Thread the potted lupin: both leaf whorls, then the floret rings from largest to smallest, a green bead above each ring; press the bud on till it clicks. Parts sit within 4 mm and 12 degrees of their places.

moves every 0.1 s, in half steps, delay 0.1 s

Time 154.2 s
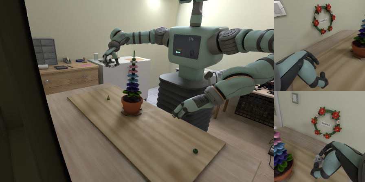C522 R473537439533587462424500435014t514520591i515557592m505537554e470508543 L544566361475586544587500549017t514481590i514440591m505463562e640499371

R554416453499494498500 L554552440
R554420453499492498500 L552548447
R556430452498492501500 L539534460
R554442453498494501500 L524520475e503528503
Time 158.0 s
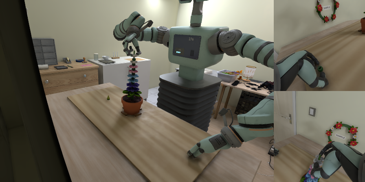C522 R498523416536586465430500429014t514520591i515557592m505538553e472500516 L554590351476587544587500549017t514481590i514440591m505463562e641516373

hold
R500498503t500503499i501497499 Lt501494500i501505500
R500500503t499500500i500499500 Lt501491500i501508500
Rt500499500i500501500 L501496502t500498499i500502499m500500499
R499498506t500498500i500502500 Lt500501500i500501500m500500501
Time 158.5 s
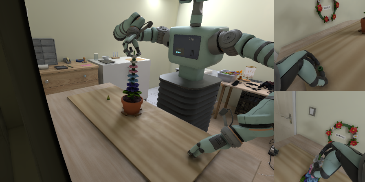C522 R498523416536586465430500429016t514520591i515558592m505538553e472500516 L554590351476587544587500549008t515475590i515446591m505463562e641516373

R490496513t500497500i500502500 Lt499500500i501504500
R479494525t500497500i500503499e495508522 Lt500498501i500504501m500500501
R465494539t499492499i499508499m500499503e492510538 Lt500496500i500504500
R454502548501500502500t499494500m500499506 L500494503t500496500i500502500
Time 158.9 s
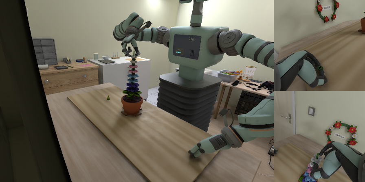C522 R495522419536586465429500429020t514517591i515561592m505538553e471502522 L554590351476587544587500549008t514476591i515448592m505463563e641516373

R456526547505496506500i499506500m500498506 L500482503t500500499
R458548540509492511500i499502500m500500505 L498464504t501498498i501504498m500500498
R460566536511490514500t500499500m500500504 L495440509m500500497
R461576535512490518500 L486422517t501497498i501504498
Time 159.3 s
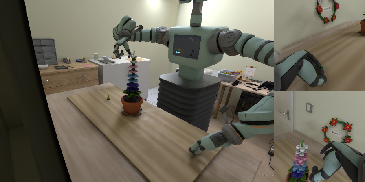C522 R484533429531591471433499426028t513511591i513567591m505536560e470504532 L553583352476587543587500549006t515475590i515449591m505463561e642511373

R462578536514490520500 L473416533t500497499m500500497
R462578536514488520500 L458420547m500500497
R462580536515488519500 L451424553
R460580536515490519500 L448426556m500500497
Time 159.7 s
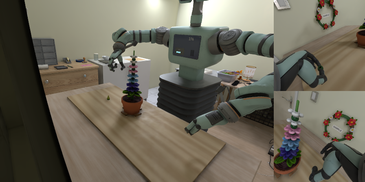C522 R476549436521596482439498421028t513511591i513567591m505536562e470508537 L547568359476587543587500550006t515475590i516449591m505463558e641499372

R461578535515490519500 L448428556
R464578535514490520500 L449430557e471466493
R467572532512490518500 L449430557t500496499m500500498
R470564530513490515500 L449428557
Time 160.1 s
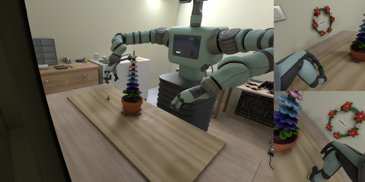C522 R467567443508600494446499416028t513511591i513567591m505536562e471513540 L535553371476587543587500549006t515475590i516449591m506463556e635491371

R477546522509492511500 L449428557501500502500
R486530514505496509500 L449430557
R495514509 L449430557
Re503510500 L449430557
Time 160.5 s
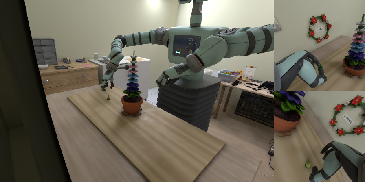C522 R462577447500600500450500413028t513511591i513567591m505536562e471515540 L524538383476587543587500549006t515474590i516449591m506463554e627488369

R501496502500500500500 L449430557
L449432560
L450434562
L450438562
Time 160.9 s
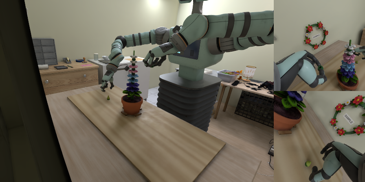C522 R462577448500600500450500413028t513511591i513567591m505536562e471516541 L512524395476587543587500549006t515474590i516449591m506463554e614483370

L452446565
L458454563
L470470548e455478514
L481484534
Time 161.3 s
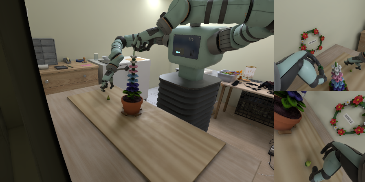C522 R462577448500600500450500413028t513511591i513567591m505536562e471516541 L502513409476587543587500549006t515474590i516449591m506463554e601477373

L493492516
hold
L503496500
hold
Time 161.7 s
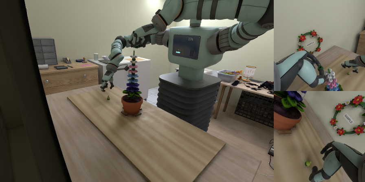C522 R462577448500600500450500413028t513511591i513567591m505536562e471516541 L500512412476587543587500549006t515474590i516449591m506463554e599476373

hold
hold
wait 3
R503496497 L506498501
hold
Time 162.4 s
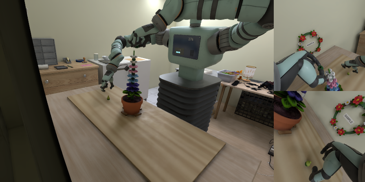C522 R462577448500600500450500413028t513511591i513567591m505536562e471516540 L500512412475587543587500549006t515474590i516449591m506463554e600476373

L503498500
hold
hold
R501510502t500503500i500497500 L499498508
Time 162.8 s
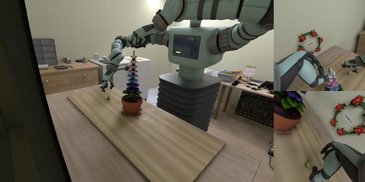C522 R462577447500600500450500413028t513511591i513567591m505536562e471516540 L500512412475587543587500549006t515474590i516449591m506463554e600477373

R503522503t501506499i501495500 L496500517
R504532502 L489502522
R503538500t500504500i500496500 L489502525
R501532502i500497500 L492502519
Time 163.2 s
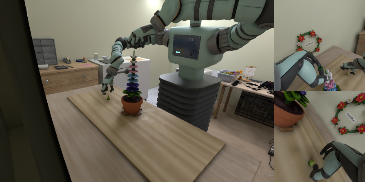C522 R462584447500600500450500413021t514516590i514563591m505536562e472520539 L498513415476587543587500549006t515474590i516449591m506463554e596476374

R501522502 L497502513
R503518500t500497500i500499500 L501504504
R503514500t500500499i500497499m500500499 L503506500
R503506500t501500500i500500501m500500501 L503510500
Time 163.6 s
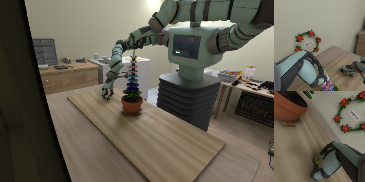C522 R462589447500600500450500413020t513515590i514560591m505536562e473523539 L497515417475587543587500549006t515474590i516449591m506463554e595477374

Rt500501500i500499500 L501514502
Rt500502500i500501500m500500501 L501516502
Ri500501500 L504516502
L504512502
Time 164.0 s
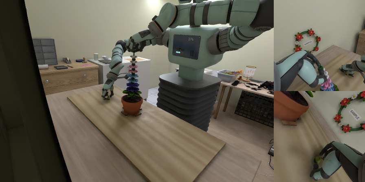C522 R462589447500600500450500413018t514518590i514560591m505536563e473523539 L497519417476587543587500549006t515474590i516449591m506463554e595479374

L503508500
L501504502
hold
R501498502
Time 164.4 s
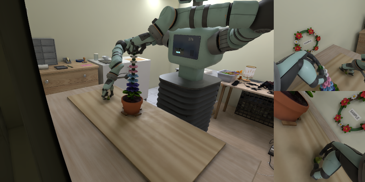C522 R462589447500600500450500413018t514518590i514561592m505536563e473523539 L497520417475587543587500549006t515474590i516449591m506463554e594480374

hold
Rt500502500i500497500 Lt499498499i500503499
Rt501508500i501492500 L504498502t500499500i500501500
Rt500506501i500497500 Lt500501500i500499500
Rt500503500i500498499m500500499 Lt500501500
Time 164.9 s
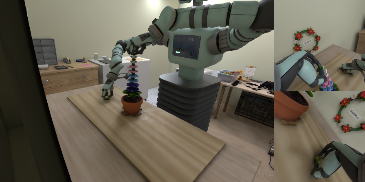C522 R462589447500600500450500413010t514524591i514556592m505536563e473523539 L497520417475587543587500549007t515475591i515448592m506463554e595480374

Ri500496500m500501500 L502498499t500502500i500498500
Rt501500500m500501500 L507496489t500503501i500497500
Rt501502500m500500501 L516492479t499506500i499493500m500500501
Rt501503500i501496500 L529488460t499510501i499488500m500500504
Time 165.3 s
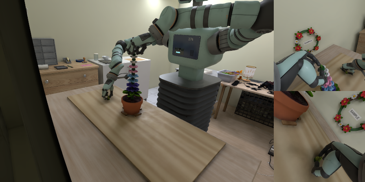C522 R462590447500600500450500413008t515524591i515553592m505537562e473523539 L499520414475587543587500549012t514478591i515445592m506463554e597480373

R503494500t500504500 L541486446t499514502i498485501m500500505
R503480500t500500499i501498499m500500499 L554486440t499509501i498488501m500500505
R503462500t500502498i500497498m500500498 L563488438t499506500m500500504
R507436496t500505497i500494496m500500497 L569488439m500500503
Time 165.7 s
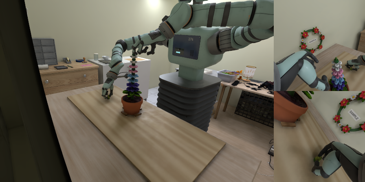C522 R463584447500600500450500413006t515525590i515551591m505537562e472521539 L511517399475587543587500549032t513491592i513430593m506463561e612480370

R512414493m500500497 L567490440
R520404486500504500500t501506498i501494498m500500497 L562490446t500501500
R528402477500506500500m500500497 L556490452m500500501
R532402473502508499500 L540492464
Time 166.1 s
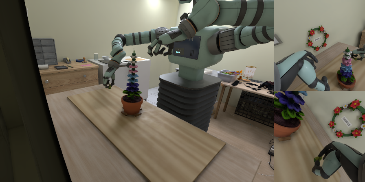C522 R466566444499600500448499415005t515526590i515550591m505537558e470510537 L523516389475587543587500549033t513492592i513430593m506463562e628480371

R534402472502510499500t501506498m500500497 L523494478
R534402472500510500500e500454462 L511496491
R534404472500510500500
R536404471500510500500i501494497m500500498
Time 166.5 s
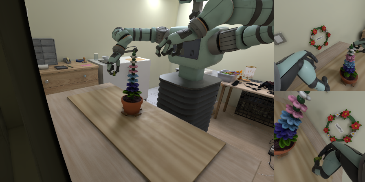C522 R475542436500600500441500419005t515526590i515550591m505537556e470499529 L526515385475587544587500549033t513492592i513430593m506463562e632480372

R536402471500510500500
R538404471500508500500 L503498503
R539406468500508500500t500506498m500501498
R543410464499510498500
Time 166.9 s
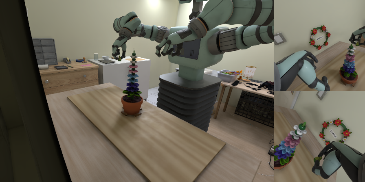C522 R482525430500600500436500423005t515526590i515550591m506537554e473485519 L526516386475587544587500549033t513492592i513430593m506463562e632480372

R548416461499510498500
R553434457500508500500e534462434
R554456456498508501500
R545478463498506501500
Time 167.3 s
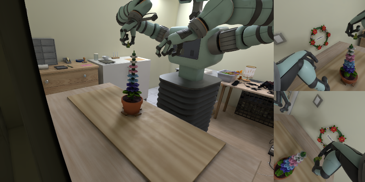C522 R494510419500600500431500428005t515526590i515550591m505538553e480476506 L526516385475587544587500549033t513492592i513430593m506463562e632480372

R532494476500504500500
R515500490
hold
hold
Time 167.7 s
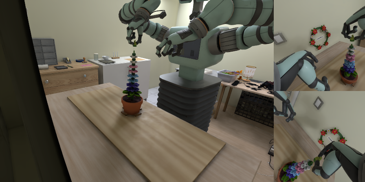C522 R497510416500600500430501429005t515526590i515550591m505538553e483474501 L526516385475587544587500549033t513492592i513430593m506463562e632480372

R501496504498500501500
hold
hold
R500498503
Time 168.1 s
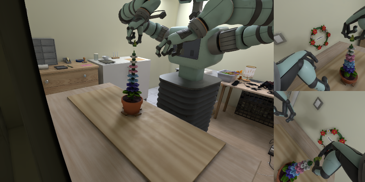C522 R497510416500600500430500429005t515526590i515550591m505538553e483474501 L526516385475587544587500549033t513492592i513430593m506463562e632480372

hold
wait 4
L501496504
R499496506 L499496506
hold
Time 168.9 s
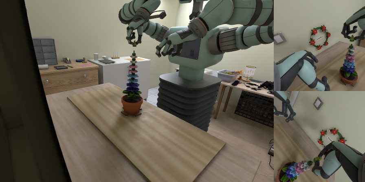C522 R497510416500600500430500429005t515526590i515550591m505538553e483474501 L526515386475587544587500549033t513492592i513430593m506463562e632480372

hold
hold
R501504504
R501510504
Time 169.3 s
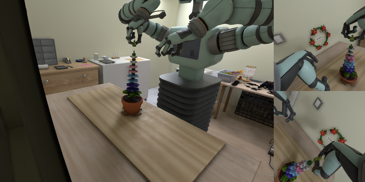C522 R497511417500600500430500429005t515526590i515550591m505538553e483474502 L526515386475587544587500549033t513492592i513430593m506463562e632480372

R498512504
R498510504
R501510504
R501508504
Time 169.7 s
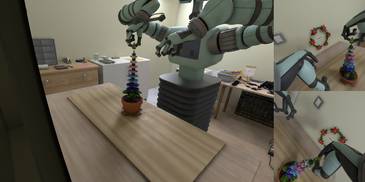C522 R497513417500600500430500429005t515526590i515550591m505538553e482476502 L526515386475587544587500549033t513492592i513430593m506463562e632480372

R500506503
R500504503
hold
hold
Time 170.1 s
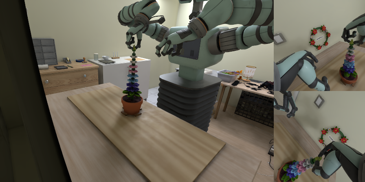C522 R497515417500600500430500429005t515526590i515550591m505538553e482477502 L526515386475587544587500549033t513492592i513430593m506463562e632480372

hold
R501500504t502511495i502490495m500500501
R501502504t502517491i503485491
R500504503t503519489i504483489
R500506503t503519489
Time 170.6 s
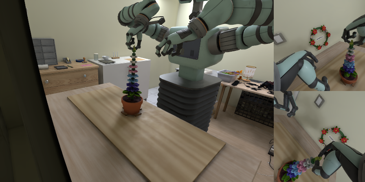C522 R497516417500600500430500429005t515526590i516549591m505538553e482477502 L526515386475587544587500549033t513492592i513430593m506463562e632480372

R500508503m500500499
R500510503
R500510503t502519490
R500512503
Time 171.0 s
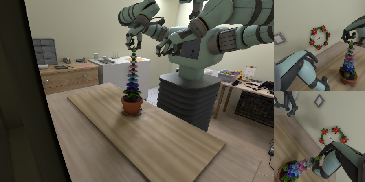C522 R497516417499600499430499429005t515526590i515550591m505538553e481478502 L526515386475587543587500549033t513492592i513430593m506463562e631480372

hold
hold
R500504503
R500498503
R500494503
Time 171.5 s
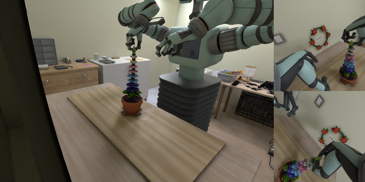C522 R497516417500600500430500429004t515526590i515550591m505538553e482477502 L526516386475587544587500549033t513492592i513430593m506463562e631480372

R500492503
R501492504
R501492504
hold
hold
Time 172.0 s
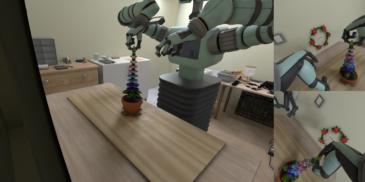C522 R497516417500600500430500429004t515527591i515550592m505538553e482477502 L526515386475587544587500549033t513492592i513430593m506463562e632480372

hold
R501496504
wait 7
Rt501513493i502488493
Rt501504498i501496498
Rt500499500i499500500
Rt499499500i495502500
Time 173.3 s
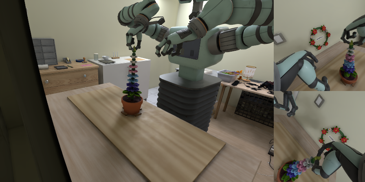C522 R497516417500600500429500429005t517526591i519550592m505538553e482477502 L526515386475587544587500549033t513492592i513430593m506463562e632480372

Rt499498500i498502500
Rt499498500i499502500
Rt499494500i499507499m500499502
Rt499490500i498512499m500500505
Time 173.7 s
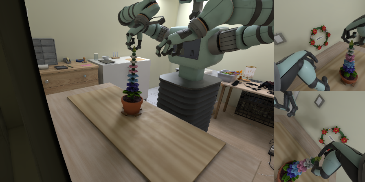C522 R497516417500600500430500429010t515523591i515554592m506538553e482477502 L526515386475587544587500549033t513492592i513430593m506463562e632480372

Rt497488501i498515499m500500506
Rt498488501i498513500m500500505
Ri499508501m500500505
Rt500496500m500499504
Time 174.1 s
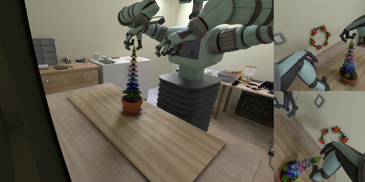C522 R497516417500600500430500429032t513509592i513570592m506537559e482477502 L526515386475587544587500549033t513492592i513430593m506463562e632480372

hold
hold
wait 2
R498496504
R492488512
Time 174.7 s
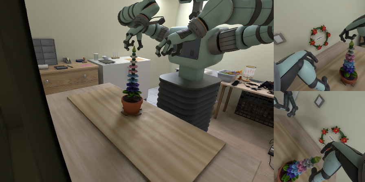C522 R497516417500600500430500429033t513508592i513571593m506536562e482477502 L526515386475587544587500549033t513492592i513430593m506463562e632480372

R482478522
R471470540
R460468556
R460478574
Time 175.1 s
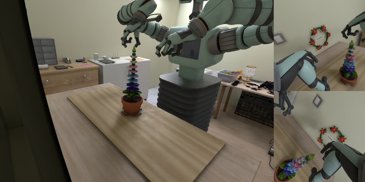C522 R492511423500600500430499429033t513508592i513571593m506536562e478474511 L526516386475587544587500549033t513492592i513430593m506463562e632480372

R463492584
R468498583e478512577
R476500574
R483502555
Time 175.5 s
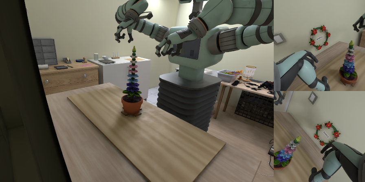C522 R484510440499600499430499429033t513508592i513571593m506536562e474476528 L526515386475587544587500549033t513492592i513430593m506463562e632480372

R490500534
R496498517
R499498506
hold
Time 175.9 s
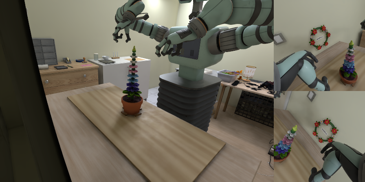C522 R482510446500600500430499429033t513508592i513571593m506536562e473476533 L526515386475587544587500549033t513492592i513430593m506463562e632480372

hold
hold
hold
hold
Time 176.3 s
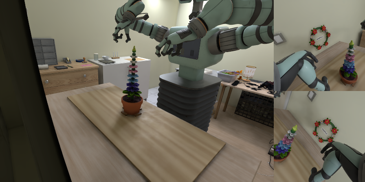C522 R482510446500600500430500429033t513508592i513571593m506536562e473476533 L526515386475587544587500549033t513492592i513430593m506463562e632480372

hold
hold
hold
hold
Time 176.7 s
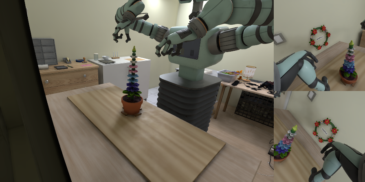C522 R482510446500600500430500429033t513508592i513571593m506536562e473476533 L526515386475587544587500549033t513492592i513430593m506463562e632480372

done
